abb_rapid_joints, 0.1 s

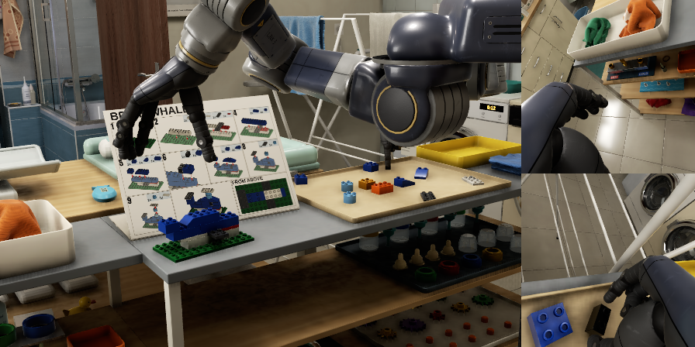R joints 91 82 -101 53 59 -51 56, 340 -776 30, 0 1 -100, 20 -98 -1, 25, tips 15 19 124, 16 75 126, 7 43 72, -10 40 62, -21 39 57. L joints -24 101 60 115 -74 -112 -83, 400 332 292, 0 0 -100, -100 0 0, 96, tips 15 12 123, 21 -106 124, 4 -106 125, -13 -107 122, -28 -104 102. Torso joints 579. Base. Camera -71 1100 487, 39 -89 -25, -92 -39 -3
T_ROB_R: MoveAbsJ [90.8,81.7,-100.7,52.9,59.2,-51.5,55.6], vmax, fine, tool0;
T_ROB_R: g_MoveTo 24.7;
T_ROB_R: Set_thumb [14.7,19.3,124.5];
T_ROB_R: Set_index [15.6,74.8,125.9];
T_ROB_R: Set_middle [6.5,43.4,71.5];
T_ROB_R: Set_ring [-10.0,39.9,62.3];
T_ROB_R: Set_little [-21.1,38.7,57.2];
T_ROB_L: MoveAbsJ [-24.3,100.9,59.9,114.9,-74.2,-111.8,-82.9], vmax, fine, tool0;
T_ROB_L: g_MoveTo 96.0;
T_ROB_L: Set_thumb [15.1,12.0,123.1];
T_ROB_L: Set_index [21.1,-105.7,124.2];
T_ROB_L: Set_middle [4.0,-106.2,125.3];
T_ROB_L: Set_ring [-12.5,-106.9,121.5];
T_ROB_L: Set_little [-28.1,-104.4,102.2];
Set_torso [579.4];
Set_base [0.0,0.0,0.0];

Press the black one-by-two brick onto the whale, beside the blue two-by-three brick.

T_ROB_R: MoveAbsJ [91.5,81.2,-100.6,53.5,59.2,-50.0,54.0], vmax, fine, tool0;
T_ROB_R: g_MoveTo 24.9;
T_ROB_R: Set_thumb [14.8,19.4,124.5];
T_ROB_R: Set_index [15.6,74.9,125.9];
T_ROB_R: Set_middle [6.5,43.5,73.0];
T_ROB_R: Set_ring [-10.0,39.9,64.2];
T_ROB_R: Set_little [-20.9,38.8,58.8];
Set_base [0.0,-0.1,0.0];
